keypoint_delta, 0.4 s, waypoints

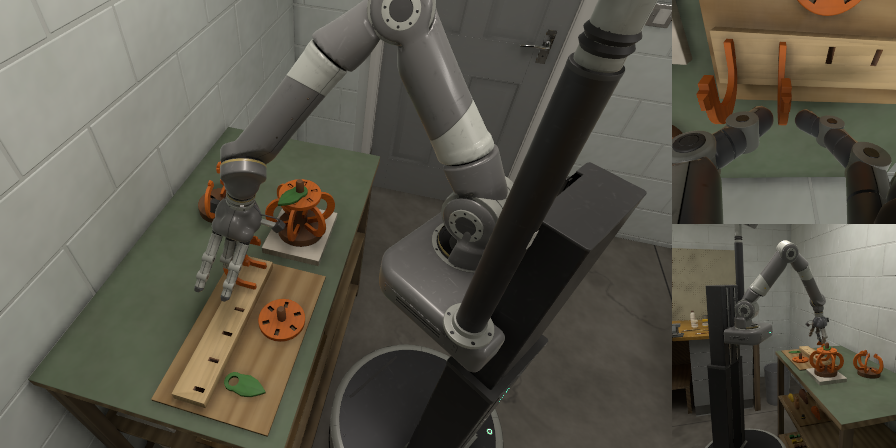R -209 813 672, -18 98 -1, -25 -5 -97, 20, tips 0 -23 175, 30 124 157, 0 21 178, -30 125 157. Base. Camera 971, 3 72 69, 100 -4 0

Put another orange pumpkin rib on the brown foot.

R501513500496500491501501511t500506500i500500500m500494500r500500501 B500500500
